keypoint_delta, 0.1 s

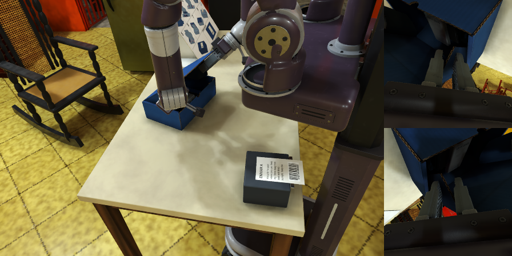R -11 516 920, -79 59 -19, -18 -51 -84, 24. L -121 517 744, -15 59 80, -70 51 -50, 20. Base. Camera 634, -7 66 75, 99 11 0

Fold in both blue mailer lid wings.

R500501501499497493501501501 L499501500506497504500501499 B500500500
